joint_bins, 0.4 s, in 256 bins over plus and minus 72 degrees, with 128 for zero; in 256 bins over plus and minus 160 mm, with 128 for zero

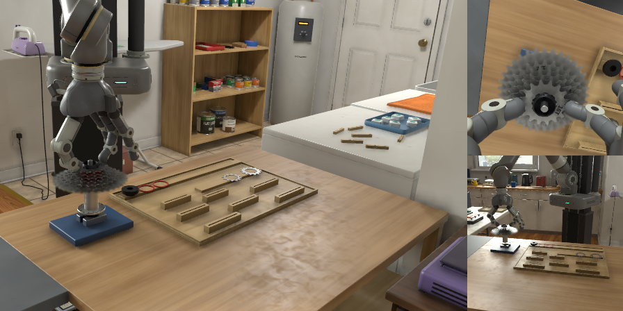R joints 14 36 19 98 -30 58 -139, 622 2 152, -3 0 -100, -70 71 2, 52, tips 0 -39 163, 30 99 174, 0 36 167, -30 98 174. Torso joints 786. Base. Camera 1655 -3 529, -91 27 -32, 26 96 7

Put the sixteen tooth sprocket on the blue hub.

128 127 128 128 128 129 127 105 128 123 131 128 141 119 128 135 132 128 142 118 128 128 128 128
